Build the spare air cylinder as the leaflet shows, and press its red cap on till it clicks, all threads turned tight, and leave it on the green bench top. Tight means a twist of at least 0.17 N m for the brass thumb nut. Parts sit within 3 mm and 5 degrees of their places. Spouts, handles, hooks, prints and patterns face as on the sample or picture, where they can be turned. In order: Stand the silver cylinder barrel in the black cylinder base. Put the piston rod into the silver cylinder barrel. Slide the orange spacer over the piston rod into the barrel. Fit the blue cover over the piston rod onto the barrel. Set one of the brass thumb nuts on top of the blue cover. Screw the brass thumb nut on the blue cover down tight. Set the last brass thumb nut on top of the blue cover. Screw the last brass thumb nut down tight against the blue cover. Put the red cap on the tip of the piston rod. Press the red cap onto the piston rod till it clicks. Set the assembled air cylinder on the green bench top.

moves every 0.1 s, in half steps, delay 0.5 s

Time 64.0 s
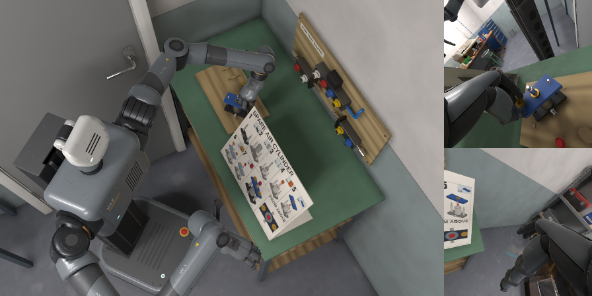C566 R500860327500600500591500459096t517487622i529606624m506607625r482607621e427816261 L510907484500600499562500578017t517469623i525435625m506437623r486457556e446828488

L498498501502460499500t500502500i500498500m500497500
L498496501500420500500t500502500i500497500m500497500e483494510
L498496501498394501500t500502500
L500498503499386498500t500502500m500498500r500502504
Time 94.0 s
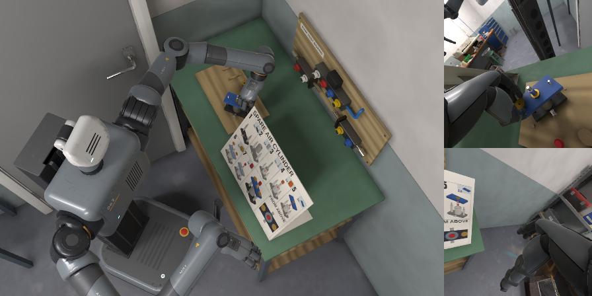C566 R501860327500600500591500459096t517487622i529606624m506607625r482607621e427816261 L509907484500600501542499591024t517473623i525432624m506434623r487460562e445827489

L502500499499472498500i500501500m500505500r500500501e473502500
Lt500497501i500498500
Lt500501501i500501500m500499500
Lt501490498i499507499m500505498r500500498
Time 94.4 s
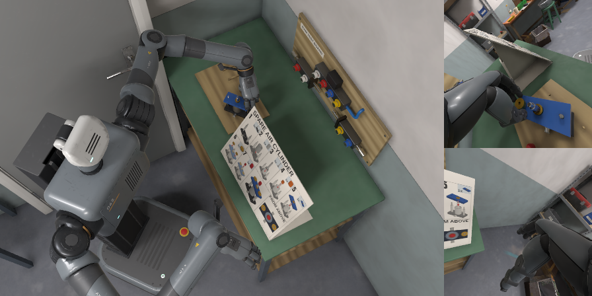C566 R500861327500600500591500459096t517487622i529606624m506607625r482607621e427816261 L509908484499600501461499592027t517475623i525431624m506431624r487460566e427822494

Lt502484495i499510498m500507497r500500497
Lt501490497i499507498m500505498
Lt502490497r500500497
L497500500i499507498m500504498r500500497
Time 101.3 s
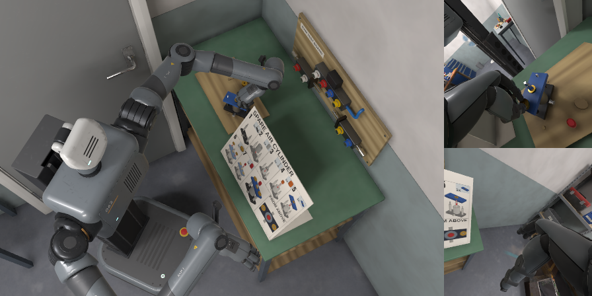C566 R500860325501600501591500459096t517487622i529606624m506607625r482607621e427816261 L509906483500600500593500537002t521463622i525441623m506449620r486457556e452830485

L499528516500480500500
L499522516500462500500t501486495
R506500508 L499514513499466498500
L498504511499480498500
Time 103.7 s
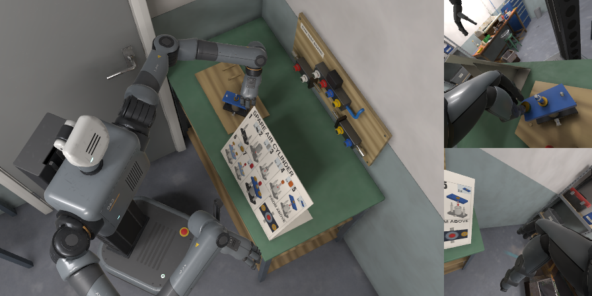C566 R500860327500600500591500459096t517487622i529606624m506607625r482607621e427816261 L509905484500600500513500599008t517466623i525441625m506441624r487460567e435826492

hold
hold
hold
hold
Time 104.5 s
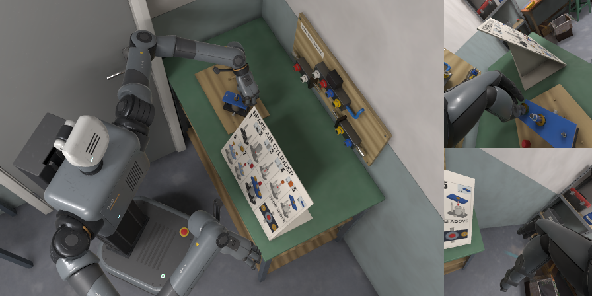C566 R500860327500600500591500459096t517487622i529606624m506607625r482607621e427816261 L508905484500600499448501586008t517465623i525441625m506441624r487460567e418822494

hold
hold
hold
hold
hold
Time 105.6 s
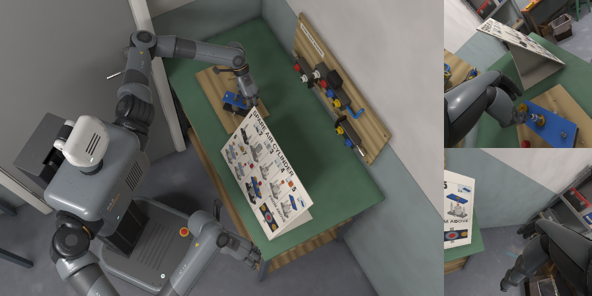C566 R500860327500600500591500459096t517487622i529606624m506607625r482607621e427816261 L508905484500600499448501586036t517479623i526427625m506427624r487460567e418822494

Le497502500
hold
hold
hold
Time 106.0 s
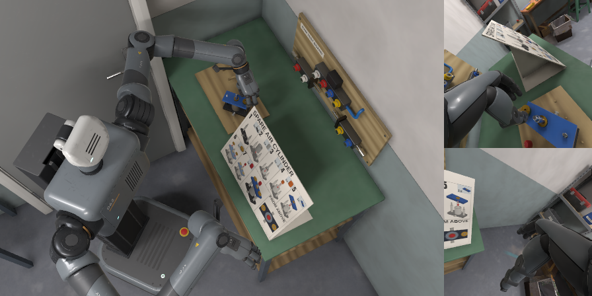C566 R500860327500600500591500459096t517487622i529606624m506607625r482607621e427816261 L508901484500600499448501586036t517479623i526427625m506427624r487460567e417822494

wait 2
L496480508500492500500e480508497
L490468514500486500500e467514494
L491498511500488500500e476534490
L495534506e492542489
L500532500e500526493
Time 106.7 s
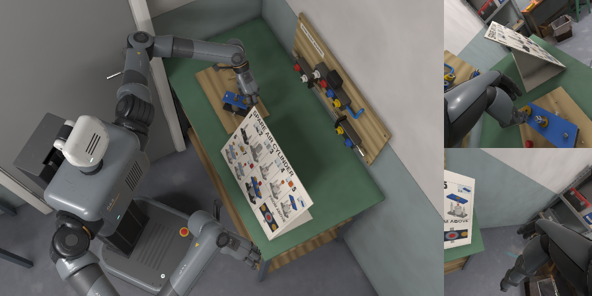C566 R500860327500600500591500459096t517487622i529606624m506607625r482607621e427816261 L508900484500600499448500586036t517479623i526427625m506427624r487460567e416823494

L502514499e500510497
hold
hold
hold
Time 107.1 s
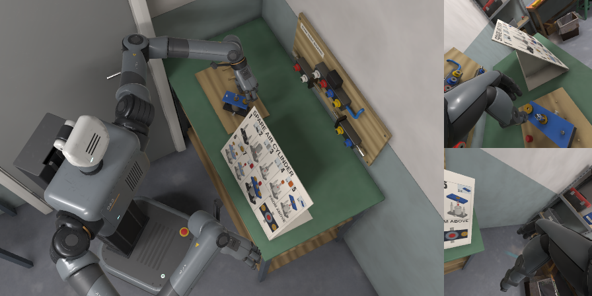C566 R500860327500600500591500459096t517487622i529606624m506607625r482607621e427816261 L507897486500600500442500582036t517479623i526427625m506427624r487460567e412827492

hold
L501500502
hold
hold
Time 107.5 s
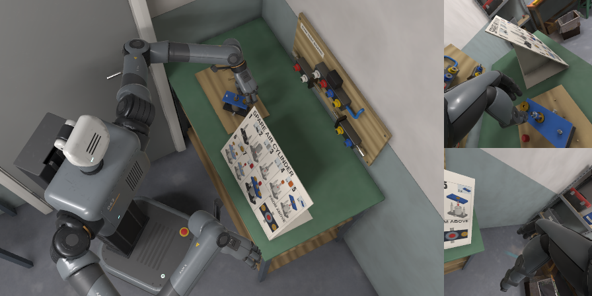C566 R501860327500600500591500459096t517487622i529606624m506607625r482607621e427816261 L507902486500600500442500581036t517479623i526427625m506427624r487460567e412831491

hold
L500508500
L503516500
L503520500
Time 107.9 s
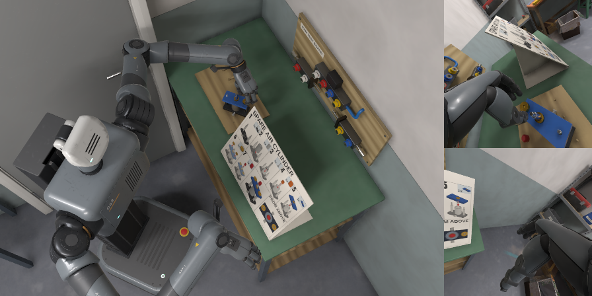C566 R500860327500600500591500459096t517487622i529606624m506607625r482607621e427816261 L507902486500600500442500581036t517479623i526427625m506427624r487460567e412830491

L501518502
L500510500
hold
hold
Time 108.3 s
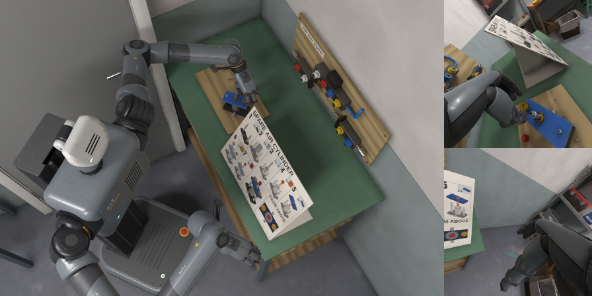C566 R500860327500600500591500459096t517487622i529606624m506607625r482607621e427816261 L507903486500600500442500581036t517479623i526427625m506427624r487460567e412831491

Lt500497500i500503500m500503500
Lt500496500m500502500
Lt501488498i499506499m500505499r500500498
Lt500498500i500502500m500501500r500501500
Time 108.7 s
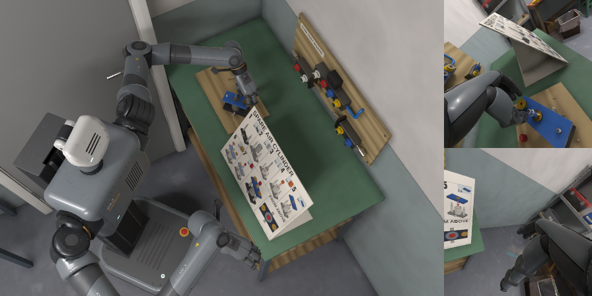C566 R500860327500600500591500459096t517487622i529606624m506607625r482607621e427816261 L508906486500600499442501581036t517479623i526427625m506427624r487460567e413832491

Lt500502500i500499500
Lt499505501i500498500r500500501
hold
hold
Lt500495500i499506500m500505500
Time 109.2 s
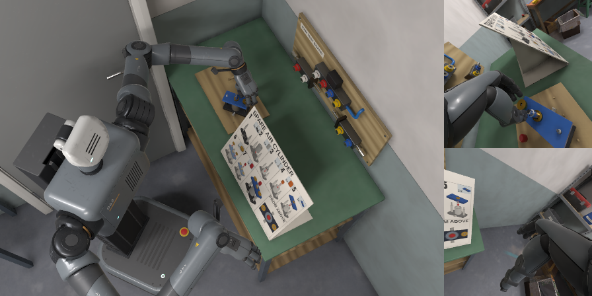C566 R500860327500600500591500459096t517487622i529606624m506607625r482607621e427816261 L508906486500600500442500581028t517474623i526430625m506429624r487459566e413832491

Lt500489500i499511500m500511500
L500500500t500494499i500501500m500502500
Lt501483495i500506498m500507497r500500498
Lt500498500i500503500m500501500r500500499
Lt501496499i500504499m500504499
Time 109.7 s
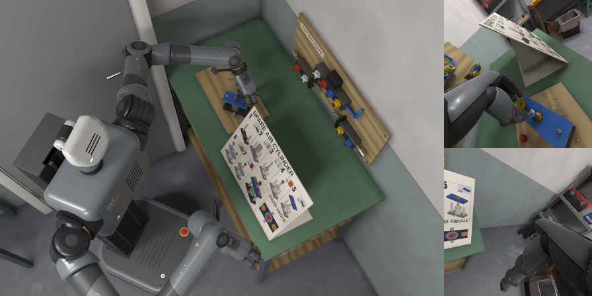C566 R500860327500600500591500459096t517487622i529606624m506607625r482607621e427816261 L508906486500600500442500581030t517476624i526430624m506430624r487460567e413832491

Lt502487495i499508497m500509496r500500498
L498500501t504473487i499514494m500515493r500500497
Lt503478489i499512495m500513494
Lt502486493i499510497m500510496r500500497
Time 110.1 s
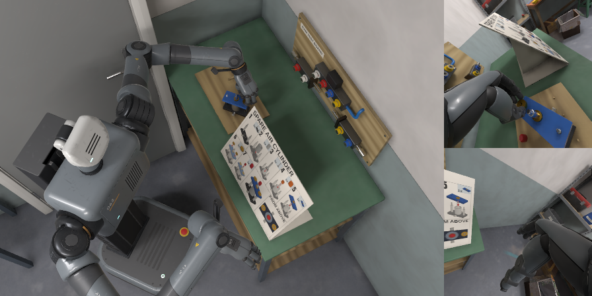C566 R500860327500600500591500459096t517487622i529606624m506607625r482607621e427816261 L508906486500600500442500581013t517466622i525436624m506436624r487460566e413832491

Lt502488495i499511497r500500497
Lt499514506i500496502m500493505r500500504
L500504500i500497502
L500512500r500500505
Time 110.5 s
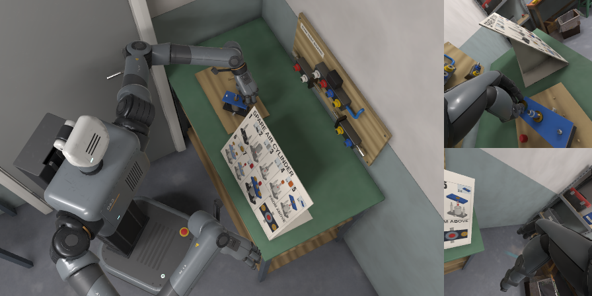C566 R500860327500600500591500459096t517487622i529606624m506607625r482607621e427816261 L508906486500600500442501581000t518454619i524443622m506442622r487460564e413832491

L500518500m500498501
L498526501501500502500t499507502i500496501
L500532503501506502500t499508503m500498501
L498532504500514503500t499509503i500494502
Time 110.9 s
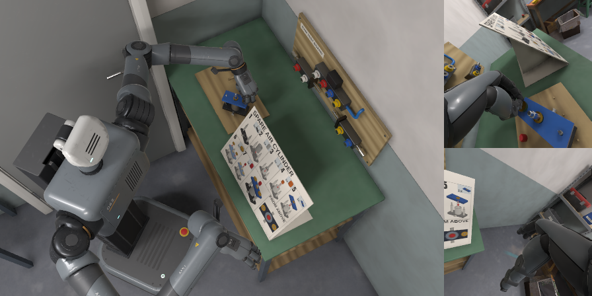C566 R500860327500600500591500459096t517487622i529606624m506607625r482607621e427816261 L508906486500600500442500581000t518453619i524443623m506447621r487460562e413832491

L498534504500540503500t499510503m500497501
L500536503500580503500t499511503i500497501
L500536503500606503500t498513503i500501499e604508494
L502536506500614503500t497515503i500502499
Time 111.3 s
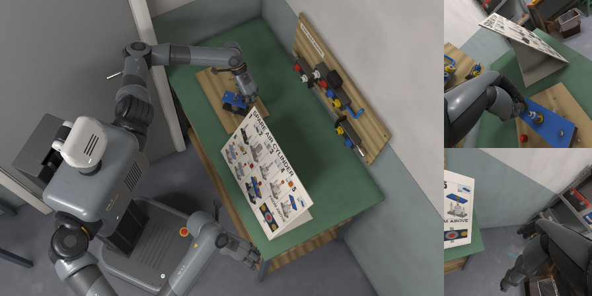C566 R500860326501600501591500459096t517487622i529606624m506607625r482607621e427816261 L508905486501600500442500581001t517460622i524444624m506442624r487460567e414833491

L503536508498594501500t496516504
L503534508497560502500t495519504m500501500
L502532506497532502500t493521505
Lt492523505
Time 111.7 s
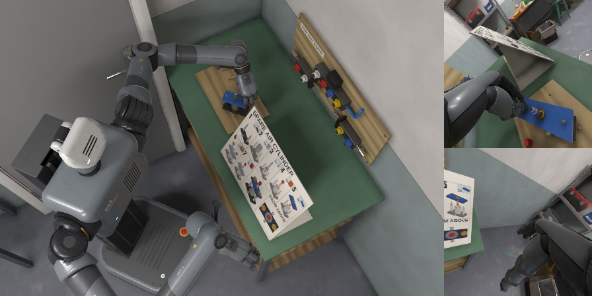C566 R499860326501600501591500459096t517487622i529606624m506607625r482607621e427816261 L507905486501600501471499596003t519459622i525439625m506442624r487460567e422834491

Lt492523505
Lt492523504
Lt493524504
L505532507497488500500t493525504
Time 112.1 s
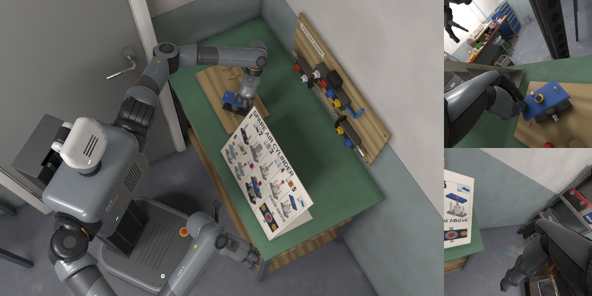C566 R499860326501600501591500459096t517487622i529606624m506607625r482607621e427816261 L508906486500600501536499593001t521457621i525440624m506440625r487460567e439833489

L505528507497468500500t492526504
L503520508497462500500t492527503
L503512508496472501500t492526502
L503508508496484501500
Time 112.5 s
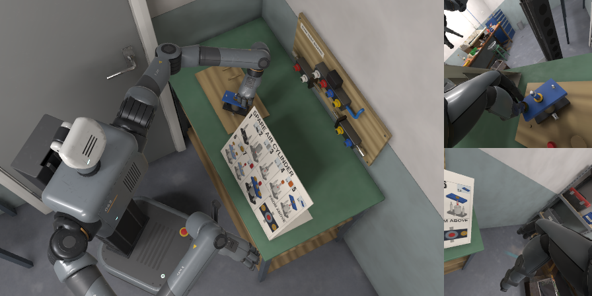C566 R499860326501600501591500459096t517487622i529606624m506607625r482607621e427816261 L507905486500600501542499591003t518460622i525440624m506441625r487460567e441833488

L502502506t499511500
L498494501t502501500
Lt505488500
Lt506482499
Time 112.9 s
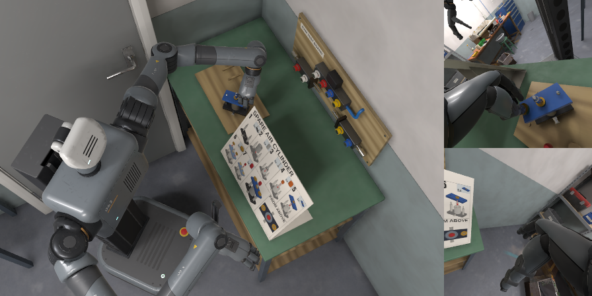C566 R499860326501600501591500459096t517487622i529606624m506607625r482607621e427816261 L507905486500600502525498597011t516468625i525440624m506441625r487460567e436833490

Lt505483498
L503502500t503489498
L503504500500492500500
L500506500500476500500e484496504
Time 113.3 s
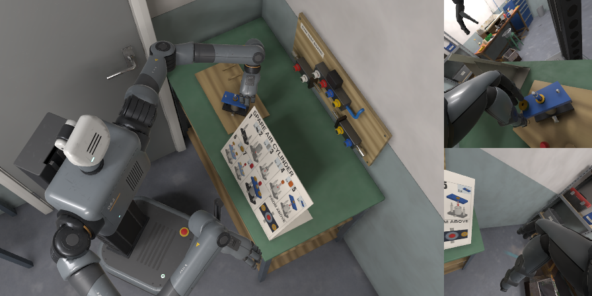C566 R501860327500600500591500459096t517487622i529606624m506607625r482607621e427816261 L508904487500600500518500598029t511486625i525440625m506441625r487460567e434833490

L497506500500458500500
L496502501500440500500
L497500500500430500500
R500500500 L498500501499426498500
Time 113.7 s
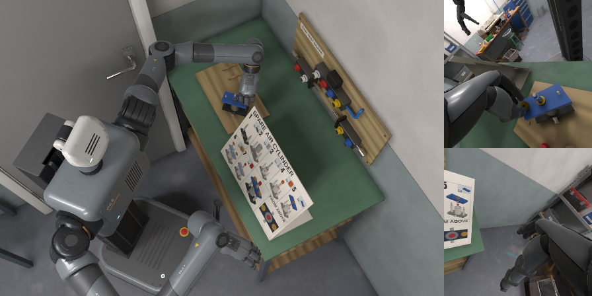C566 R500860327500600500591500459096t517487622i529606624m506607625r482607621e427816261 L508904487500600500518500598011t516468624i525440625m506441625r487460567e434833490

L498500501499436498500
L498500501499454498500e458490500
L500498500500474500500
L500500500500490500500
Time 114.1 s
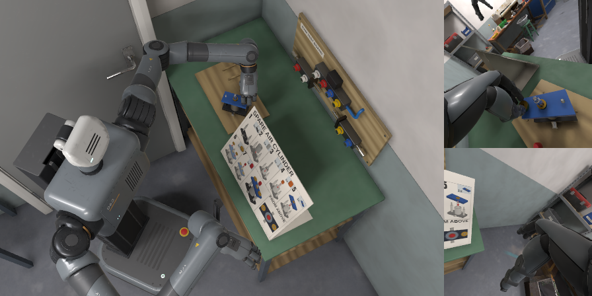C566 R500860327500600500591500459096t517487622i529606624m506607625r482607621e427816261 L508905486500600500489500599009t517466624i525440625m506441625r487460567e427833491

hold
hold
hold
hold
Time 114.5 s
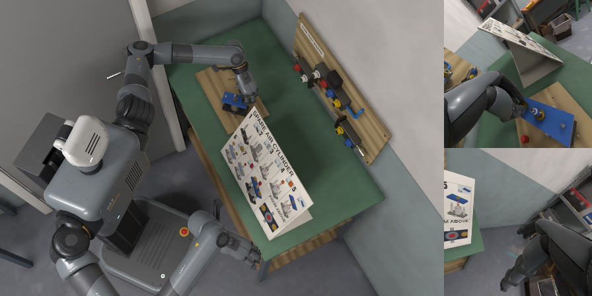C566 R500860327500600500591500459096t517487622i529606624m506607625r482607621e427816261 L507905487500600500445500584009t517466624i525440625m506441625r487460567e414832491

L497502500
L498508501
L498516501
L498522501
